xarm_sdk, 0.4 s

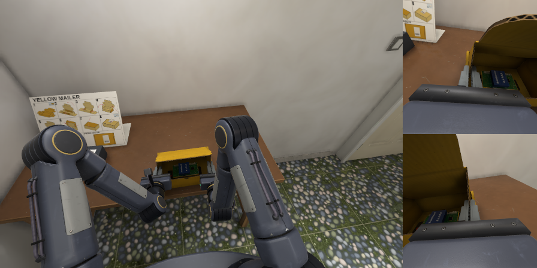R 514 -112 103, 99 -1 -14, -1 -100 -4, 2. L 510 115 110, 92 1 -39, 3 -100 3, 6. Base. Camera 55 -11 765, 70 -10 -71, -13 -99 0
right.set_servo_cartesian([513.6, -111.9, 102.8, -165.1, -81.5, -15.5])
right.set_gripper_position(16)
left.set_servo_cartesian([510.4, 114.6, 109.7, 176.1, -67.0, 5.0])
left.set_gripper_position(45)
base.move(0.0, 0.0, 0.0)

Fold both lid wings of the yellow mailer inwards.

right.set_servo_cartesian([514.5, -111.8, 101.4, -169.1, -81.6, -11.7])
right.set_gripper_position(0)
left.set_servo_cartesian([496.6, 113.8, 114.9, 176.1, -66.8, 4.9])
left.set_gripper_position(123)
